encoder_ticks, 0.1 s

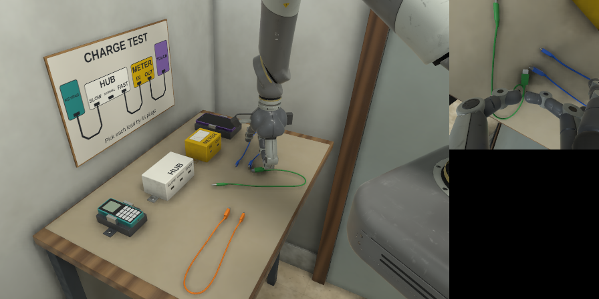R joints -18 51 -26 106 30 38 -20, 576 -24 34, -2 1 -100, 91 -41 -2, 4, tips 0 -17 156, 30 121 159, 0 11 157, -30 122 159. Torso joints 849. Base. Camera -57 481 591, 73 -42 -54, -51 -86 0
1838,2630,1748,3259,2392,2485,1820,4,0,-17,156,30,121,159,0,11,157,-30,122,159,849,0,0,2048

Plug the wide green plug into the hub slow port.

1838,2645,1741,3245,2401,2506,1801,9,0,-18,158,30,124,157,0,15,160,-30,125,157,849,0,0,2048
